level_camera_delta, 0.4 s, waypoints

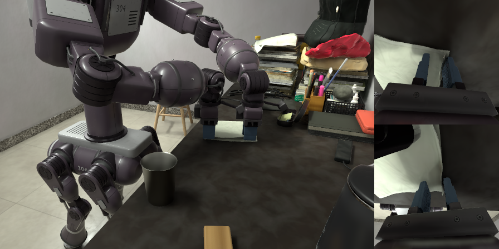R 71 401 834, 0 100 1, -10 1 -100, 28. L 202 404 827, 0 100 0, -8 0 -100, 28. Camera 1172, 0 41 91, 100 0 0

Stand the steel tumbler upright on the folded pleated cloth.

R500460501 L500459501
